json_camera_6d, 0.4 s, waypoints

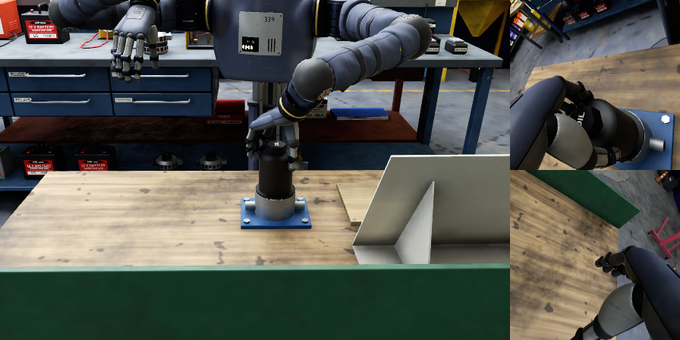R -244 -222 1063, -1 90 43, -21 42 -88, 96, tips 15 -12 123, 21 106 124, 4 106 125, -13 107 122, -28 104 102. L 46 -22 1007, -1 90 43, 64 34 -69, 63, tips 22 -9 125, 19 -87 125, 3 -86 125, -13 -79 121, -28 -82 110. Camera 551, 1 -90 -43
{"right": {"position": [-0.244, -0.222, 1.063], "rotation": [0.978, 0.095, -0.185, -0.208, 0.424, -0.881], "gripper": 0.096, "thumb": [0.015, -0.012, 0.123], "index": [0.021, 0.106, 0.124], "middle": [0.004, 0.106, 0.125], "ring": [-0.013, 0.107, 0.122], "little": [-0.028, 0.104, 0.102]}, "left": {"position": [0.046, -0.022, 1.007], "rotation": [0.769, -0.268, 0.580, 0.639, 0.336, -0.692], "gripper": 0.063, "thumb": [0.022, -0.009, 0.125], "index": [0.019, -0.087, 0.125], "middle": [0.003, -0.086, 0.125], "ring": [-0.013, -0.079, 0.121], "little": [-0.028, -0.082, 0.110]}}

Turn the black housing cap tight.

{"right": {"position": [-0.243, -0.224, 1.063], "rotation": [0.979, 0.094, -0.182, -0.205, 0.423, -0.883], "gripper": 0.096, "thumb": [0.015, -0.012, 0.123], "index": [0.021, 0.106, 0.124], "middle": [0.004, 0.106, 0.125], "ring": [-0.013, 0.107, 0.122], "little": [-0.028, 0.104, 0.102]}, "left": {"position": [0.047, -0.024, 1.008], "rotation": [0.813, -0.250, 0.526, 0.583, 0.350, -0.734], "gripper": 0.046, "thumb": [0.010, -0.044, 0.116], "index": [0.021, -0.066, 0.123], "middle": [0.005, -0.075, 0.123], "ring": [-0.013, -0.078, 0.121], "little": [-0.028, -0.082, 0.109]}}
